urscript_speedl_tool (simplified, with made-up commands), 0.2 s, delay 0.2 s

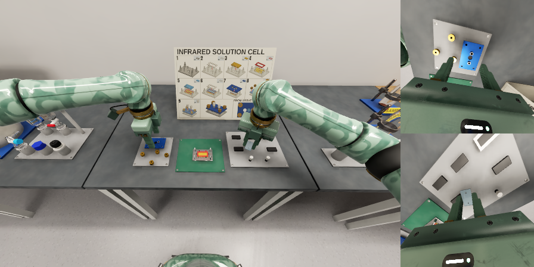R 184 415 311, 0 100 1, 89 0 -46, 22. L -174 403 333, 1 100 1, 2 -1 100, 62. Base. Head 1 49. Camera 461, 0 75 66, 100 0 0

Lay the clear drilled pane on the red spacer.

right: speedl(in_tool([-0.190, -0.148, -0.015, 0.02, -0.01, 1.50]), a=5)
right: rq_move(210)
left: speedl(in_tool([0.000, 0.000, 0.000, 0.00, 0.00, 0.00]), a=5)
left: rq_move(112)
set_base([0.000, 0.000, 0.00])
set_head([0.00, 0.00])
